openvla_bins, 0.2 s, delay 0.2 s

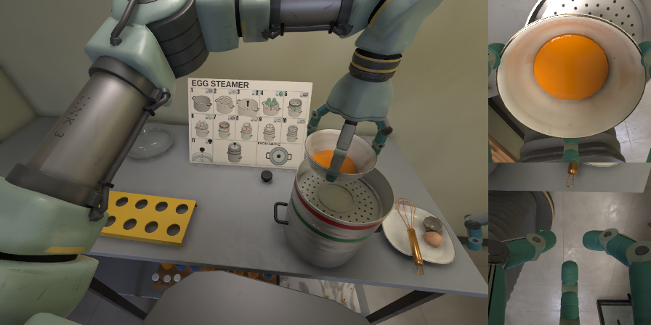R 412 147 352, 1 72 70, 82 39 -41, 30, tips 0 -23 146, 20 12 146, -20 12 146. L 182 -22 415, 0 72 70, 100 -3 3, 123, tips 0 72 147, 59 -33 147, -60 -32 147. Base. Head 14 44. Camera 569, 0 -72 -70

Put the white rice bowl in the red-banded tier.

128 128 128 128 128 128 55 128 128 128 128 128 128 128 128 128 129 129 127 128 128 128 193 128 128 128 129 128 128 128 128 128 128 128 128 128 128
